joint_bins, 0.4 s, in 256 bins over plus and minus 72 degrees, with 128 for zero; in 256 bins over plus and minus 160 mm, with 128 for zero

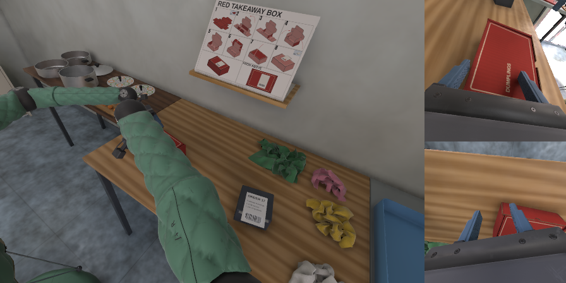R joints 124 44 -109 123 -75 80 48, 631 -126 948, 14 0 -99, -44 90 -6, 55. L joints 80 50 -77 102 130 -52 -48, 787 86 881, -2 -87 -49, -100 -3 9, 95. Torso joints 442. Base. Camera 394 -571 1475, 60 45 -66, 66 -75 8

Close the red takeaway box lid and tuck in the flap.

127 142 128 129 130 122 129 114 133 131 130 128 130 122 130 188 127 128 128 128
